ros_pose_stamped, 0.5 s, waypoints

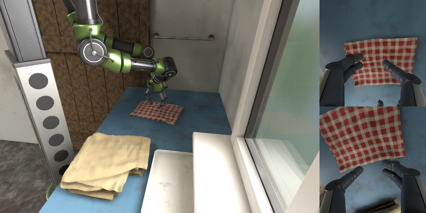R 374 -216 106, 8 7 -99, 34 -94 -4, 43, tips 0 -31 146, 12 30 147, -12 30 147. L 480 -105 110, 5 8 -100, 34 -94 -6, 44, tips 0 31 145, 12 -30 147, -12 -30 147. Base. Camera -217 -929 597, 58 66 -48, 76 -65 2
right_pose: {position: {x: 0.3744, y: -0.2159, z: 0.1064}, orientation: {x: -0.983, y: -0.173, z: -0.046, w: 0.026}}
right_gripper: {position: 0.0435}
right_thumb: {thumb_x: 0.0000, thumb_y: -0.0309, thumb_z: 0.1459}
right_index: {index_x: 0.0115, index_y: 0.0297, index_z: 0.1468}
right_middle: {middle_x: -0.0115, middle_y: 0.0297, middle_z: 0.1466}
left_pose: {position: {x: 0.4805, y: -0.1052, z: 0.1097}, orientation: {x: -0.984, y: -0.173, z: -0.034, w: 0.035}}
left_gripper: {position: 0.0436}
left_thumb: {thumb_x: 0.0000, thumb_y: 0.0309, thumb_z: 0.1454}
left_index: {index_x: 0.0115, index_y: -0.0295, index_z: 0.1469}
left_middle: {middle_x: -0.0115, middle_y: -0.0300, middle_z: 0.1466}
base: {forward: 0.0000, left: 0.0000, turn_left: 0.000}

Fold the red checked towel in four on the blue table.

right_pose: {position: {x: 0.3715, y: -0.1928, z: 0.1082}, orientation: {x: -0.962, y: -0.273, z: 0.000, w: -0.001}}
right_gripper: {position: 0.0436}
right_thumb: {thumb_x: 0.0000, thumb_y: -0.0310, thumb_z: 0.1458}
right_index: {index_x: 0.0115, index_y: 0.0298, index_z: 0.1468}
right_middle: {middle_x: -0.0115, middle_y: 0.0298, middle_z: 0.1466}
left_pose: {position: {x: 0.5009, y: -0.1132, z: 0.1087}, orientation: {x: -0.961, y: -0.275, z: 0.001, w: 0.000}}
left_gripper: {position: 0.0437}
left_thumb: {thumb_x: 0.0000, thumb_y: 0.0310, thumb_z: 0.1453}
left_index: {index_x: 0.0115, index_y: -0.0296, index_z: 0.1469}
left_middle: {middle_x: -0.0115, middle_y: -0.0301, middle_z: 0.1465}
base: {forward: 0.0001, left: 0.0000, turn_left: 0.000}
